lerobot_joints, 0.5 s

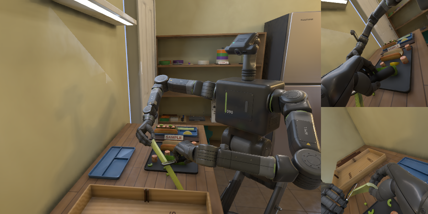R joints 108 70 -129 113 13 3 143, 480 -191 999, 7 87 -49, 100 -8 0, 7, tips 15 33 124, 24 54 125, 7 55 126, -10 43 56, -22 42 51. L joints 63 30 -70 90 125 -56 -64, 401 -42 952, -18 -49 -85, 16 84 -51, 20, tips 14 -30 124, 22 -65 126, 4 -64 125, -12 -64 123, -24 -49 104. Torso joints 308. Base. Camera 967 535 1404, -58 -77 -26, -79 61 -2
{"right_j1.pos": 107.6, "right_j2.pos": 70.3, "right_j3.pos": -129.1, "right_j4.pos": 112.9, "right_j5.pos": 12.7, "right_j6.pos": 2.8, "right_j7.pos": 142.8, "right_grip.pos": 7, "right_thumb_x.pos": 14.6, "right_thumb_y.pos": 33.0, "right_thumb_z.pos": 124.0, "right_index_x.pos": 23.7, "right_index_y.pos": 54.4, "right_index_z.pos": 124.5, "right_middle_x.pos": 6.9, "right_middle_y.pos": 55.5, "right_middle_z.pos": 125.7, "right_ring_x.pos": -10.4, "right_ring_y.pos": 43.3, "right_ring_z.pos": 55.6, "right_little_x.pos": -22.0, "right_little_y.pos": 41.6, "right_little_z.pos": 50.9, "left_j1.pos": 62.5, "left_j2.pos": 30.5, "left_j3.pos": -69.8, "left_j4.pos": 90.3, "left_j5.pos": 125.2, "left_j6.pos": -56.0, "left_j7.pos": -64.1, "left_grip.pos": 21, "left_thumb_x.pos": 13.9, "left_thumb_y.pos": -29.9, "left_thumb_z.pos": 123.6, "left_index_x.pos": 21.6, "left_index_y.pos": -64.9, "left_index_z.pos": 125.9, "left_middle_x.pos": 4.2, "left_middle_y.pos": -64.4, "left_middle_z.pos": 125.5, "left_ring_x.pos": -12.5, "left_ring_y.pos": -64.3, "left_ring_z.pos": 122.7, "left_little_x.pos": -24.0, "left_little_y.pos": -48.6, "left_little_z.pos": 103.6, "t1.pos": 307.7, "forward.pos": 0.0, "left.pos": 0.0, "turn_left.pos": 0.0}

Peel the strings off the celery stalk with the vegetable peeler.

{"right_j1.pos": 107.7, "right_j2.pos": 70.3, "right_j3.pos": -129.3, "right_j4.pos": 112.7, "right_j5.pos": 12.8, "right_j6.pos": 3.0, "right_j7.pos": 142.9, "right_grip.pos": 0, "right_thumb_x.pos": 19.4, "right_thumb_y.pos": 48.3, "right_thumb_z.pos": 118.8, "right_index_x.pos": 22.4, "right_index_y.pos": 47.9, "right_index_z.pos": 121.9, "right_middle_x.pos": 6.0, "right_middle_y.pos": 47.3, "right_middle_z.pos": 121.5, "right_ring_x.pos": -10.7, "right_ring_y.pos": 43.6, "right_ring_z.pos": 55.4, "right_little_x.pos": -21.5, "right_little_y.pos": 41.6, "right_little_z.pos": 50.9, "left_j1.pos": 56.1, "left_j2.pos": 37.8, "left_j3.pos": -68.0, "left_j4.pos": 84.1, "left_j5.pos": 131.9, "left_j6.pos": -66.4, "left_j7.pos": -76.6, "left_grip.pos": 5, "left_thumb_x.pos": 16.8, "left_thumb_y.pos": -57.9, "left_thumb_z.pos": 112.9, "left_index_x.pos": 20.3, "left_index_y.pos": -52.7, "left_index_z.pos": 121.9, "left_middle_x.pos": 4.0, "left_middle_y.pos": -55.7, "left_middle_z.pos": 122.1, "left_ring_x.pos": -12.4, "left_ring_y.pos": -56.4, "left_ring_z.pos": 120.7, "left_little_x.pos": -22.4, "left_little_y.pos": -48.1, "left_little_z.pos": 105.3, "t1.pos": 308.3, "forward.pos": 0.1, "left.pos": 0.0, "turn_left.pos": 0.0}
